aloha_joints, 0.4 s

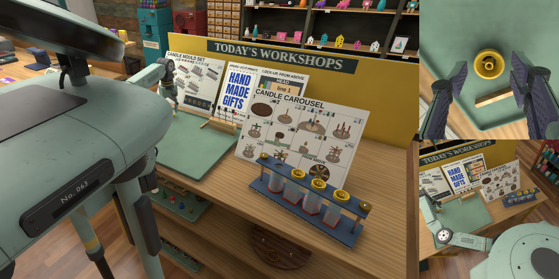R joints -57 100 88 55 83 97 120, 808 316 44, 0 0 -100, -87 50 0, 54. Torso joints 621. Base. Camera -120 -442 652, 72 40 -56, 48 -88 -2
[-0.989, 1.742, 1.538, 0.968, 1.451, 1.690, 2.103, 0.45, 0.621, 0.000, 0.000, 0.000]

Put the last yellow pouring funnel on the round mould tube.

[-0.994, 1.727, 1.544, 0.981, 1.458, 1.674, 2.098, 0.45, 0.621, 0.000, 0.000, 0.000]
